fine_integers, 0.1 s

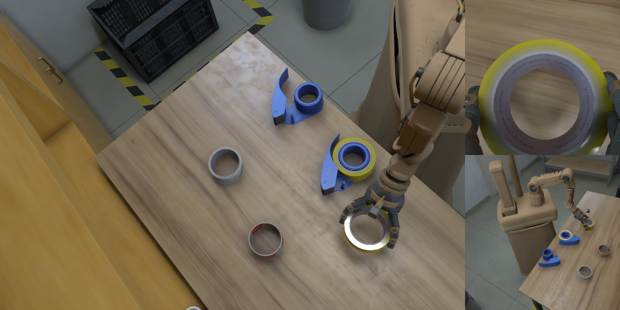R 398 -173 93, 57 -29 -77, -46 -89 0, 98, tips 0 -57 124, 10 54 123, -10 57 124. Camera 606 -277 1082, -35 -20 -92, -10 98 -18
39752,-17321,9341,27341,-6619,9937,9810,0,-5709,12382,967,5384,12345,-967,5699,12428

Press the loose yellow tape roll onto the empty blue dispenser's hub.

36712,-21191,10496,26493,-8324,9627,8301,0,-2336,12734,967,2101,12362,-967,3087,12929
